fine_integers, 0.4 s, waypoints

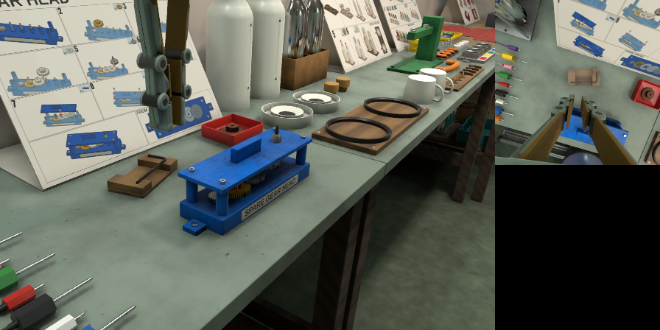R 909 359 129, 0 0 -100, 19 -98 0, 18. Base. Camera 464 774 331, 53 -73 -42, -80 -60 4
90913,35868,12936,31260,2940,-27,1833,0,0,0

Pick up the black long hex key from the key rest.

92679,35186,12930,28895,12242,52,1836,3,-59,-3
